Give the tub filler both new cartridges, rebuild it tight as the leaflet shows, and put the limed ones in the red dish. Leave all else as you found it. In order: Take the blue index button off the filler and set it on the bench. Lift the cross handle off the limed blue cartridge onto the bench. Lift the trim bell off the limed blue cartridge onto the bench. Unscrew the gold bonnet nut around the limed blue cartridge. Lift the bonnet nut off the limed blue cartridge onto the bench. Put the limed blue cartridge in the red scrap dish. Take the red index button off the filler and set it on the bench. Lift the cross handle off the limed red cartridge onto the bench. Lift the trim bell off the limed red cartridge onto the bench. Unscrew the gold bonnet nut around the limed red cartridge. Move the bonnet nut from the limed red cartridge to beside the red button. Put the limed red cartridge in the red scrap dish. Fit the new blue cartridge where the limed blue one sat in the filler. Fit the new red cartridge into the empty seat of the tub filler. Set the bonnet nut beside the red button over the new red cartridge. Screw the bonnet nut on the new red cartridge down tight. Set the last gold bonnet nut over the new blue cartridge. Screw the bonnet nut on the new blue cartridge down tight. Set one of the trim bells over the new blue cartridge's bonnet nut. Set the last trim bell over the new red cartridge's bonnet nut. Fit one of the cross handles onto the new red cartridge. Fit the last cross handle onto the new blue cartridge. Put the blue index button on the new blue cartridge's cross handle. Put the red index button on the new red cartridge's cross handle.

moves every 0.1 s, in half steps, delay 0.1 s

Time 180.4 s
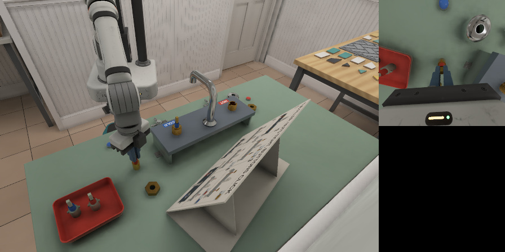C543 R468636355500600500554500584007e437535433

R551426509500484500500
R571430513500480500500
R580436518500476500500
R586442520500474500500
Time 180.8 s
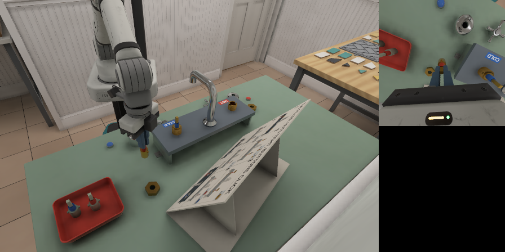C543 R478621357500600500544500590008e440532437

R590448521500472500500
R591454524502470501500
R592458528502470501500
R593462531500468500500
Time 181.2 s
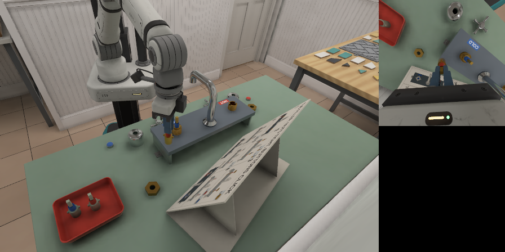C543 R497609362500600500525500597008e448534439

R594466535499468498500
R593470539501466498500
R591474545500466500500
R589480550500466500500
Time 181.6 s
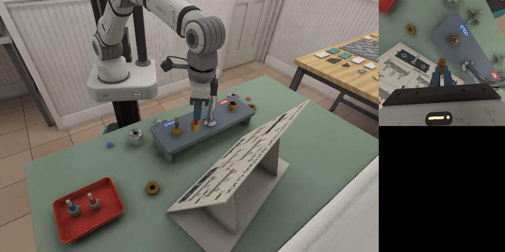C543 R516602370500600500501500600008e457538441

R587482556500468500500
R584488561500468500500
R580496568501468498500
R570504578501470498500
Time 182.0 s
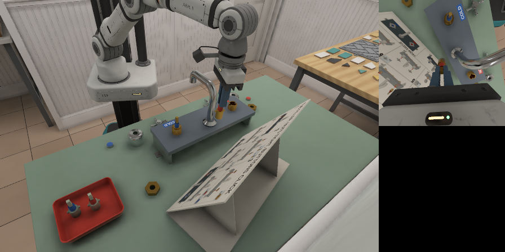C543 R535598381499600500476500597008e467543445

R560508583500472500500
R550516590500474500500
R540524594500476500500
R526530592500480500500
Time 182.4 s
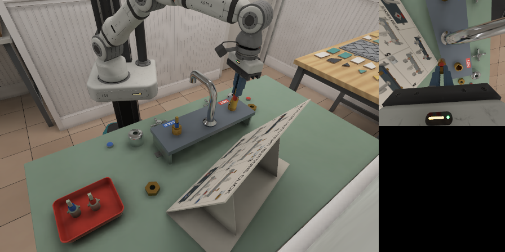C543 R549600399500600500456500590008e473542453

R516532584500482500500
R507530561502488499500
R502526534502494499500
R500516513
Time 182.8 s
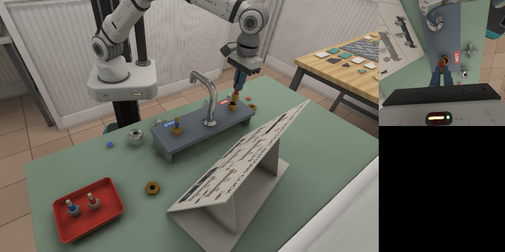C543 R553607416500600500445500583008e473536462

hold
R498498501
hold
hold
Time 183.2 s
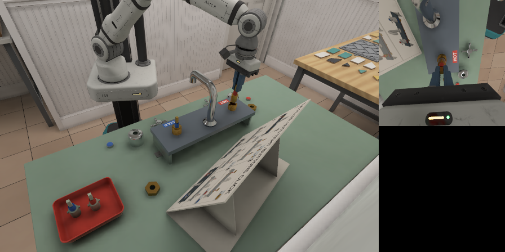C543 R553609418500600500444500583008e472536463

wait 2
R502502501500500500490
R501506502
R501508502
R501506502
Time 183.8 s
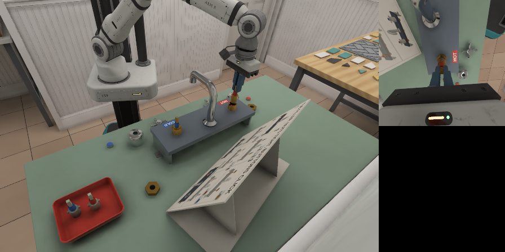C543 R553610418500600500444500583008e472536463

R500508500
R500510500
R500510500
R499510502
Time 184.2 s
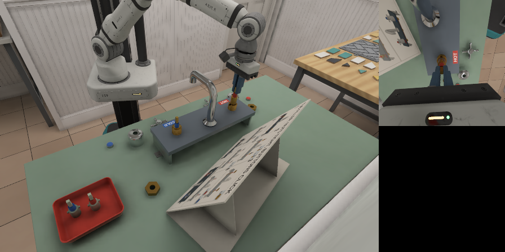C543 R553612419500600500444500583007e473536463

R499510502
R500510500
R500510500
R500510500
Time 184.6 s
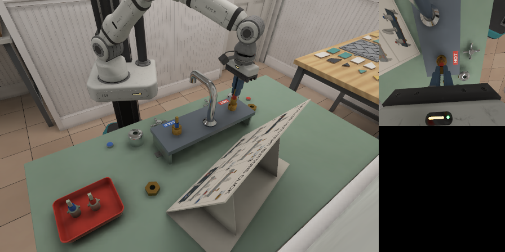C543 R553615419500600500444500583007e473536463

R498510499
R498510499
R500510500
R500510500
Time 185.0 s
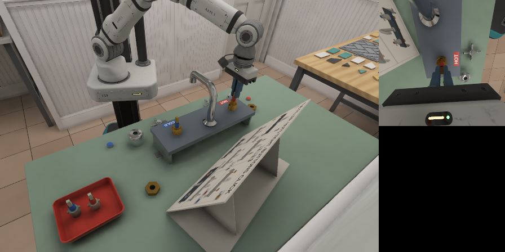C543 R553617419500600500444500583007e473537462

R500510500
R500510500
R500510500
R499510502
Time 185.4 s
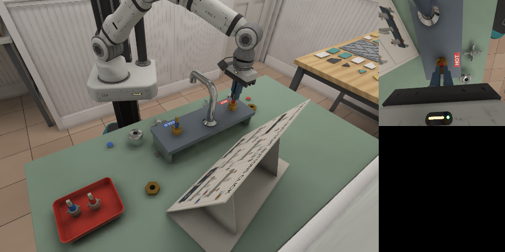C543 R553619418500600500444500583007e474537462

R499508502
hold
hold
R500504500
R500500500500500500521
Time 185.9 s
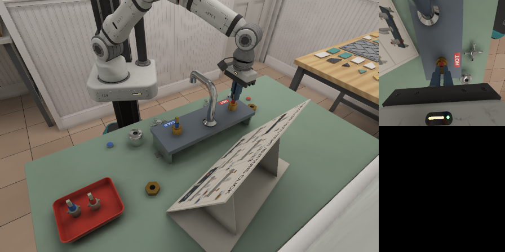C543 R553620419500600500444500583007e474537462

hold
hold
hold
hold
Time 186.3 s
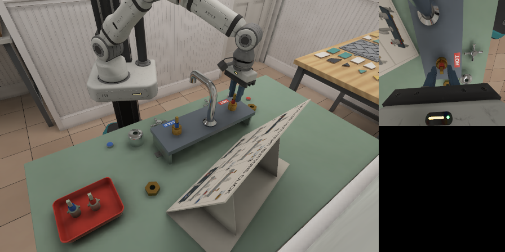C543 R553620419500600500444500583028e474537462

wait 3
R500478500
R501460502500500500530
R510464509500508500500
R521484519500520500500
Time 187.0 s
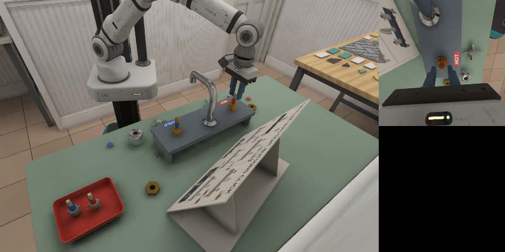C543 R553617419500600500444500583028e473537463

R539508531500542500500
R548524540500560500500
R550532542500570500500
R548534540500574500500
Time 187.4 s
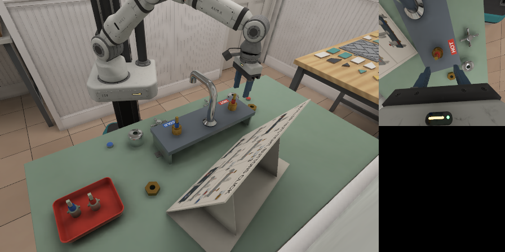C543 R560616425500600500470500595058e478540465

R545532537500576500500
R542534534501576498500
R541536536501576498500
R541538536501576498500
